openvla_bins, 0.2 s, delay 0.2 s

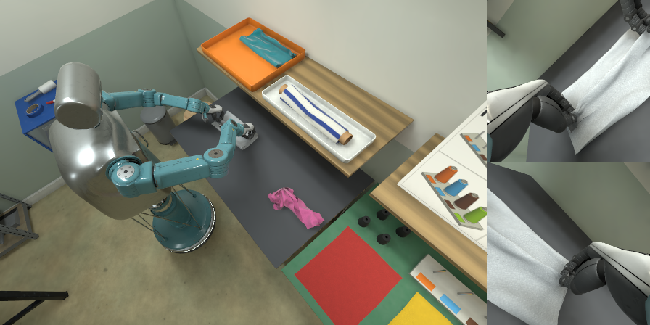R 27 -142 1290, 13 49 86, 74 -62 24, 0, tips 17 42 123, 22 55 125, 4 50 123. L -147 -258 1389, 13 49 86, -74 62 -25, 0, tips 15 -44 122, 19 -58 125, 5 -55 124. Base. Camera 1073, -13 -49 -86

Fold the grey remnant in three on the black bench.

129 127 128 128 128 128 0 128 128 128 128 128 128 128 128 128 129 126 126 128 128 128 0 128 128 128 128 128 128 128 128 128 128 128 128
